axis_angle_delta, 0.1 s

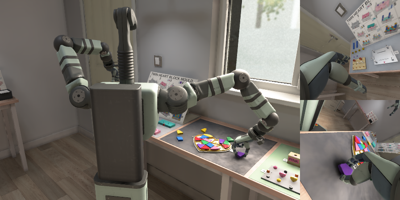R 216 -535 18, 0 0 -100, 40 91 0, 28, tips 13 17 105, 20 57 105, 6 58 106, -8 34 54. L 524 202 307, 0 0 -100, -100 0 0, 81, tips 13 10 103, 18 -89 104, 3 -89 105, -11 -90 102. Base. Camera -914 -262 661, 94 16 -31, 16 -99 -2

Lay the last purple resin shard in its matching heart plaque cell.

right position: 0.2 0.2 2.1; rotation: 0.02 0.02 -1.00 3.0; gripper: 1.3; thumb: 0.1 0.8 -0.1; index: 0.0 -0.2 0.0; middle: 0.0 -0.5 -0.1; ring: 0.0 0.0 -0.2
left position: 0.0 0.0 0.0; rotation: -0.78 -0.63 -0.03 0.1
base: 0.0 0.0 0.0
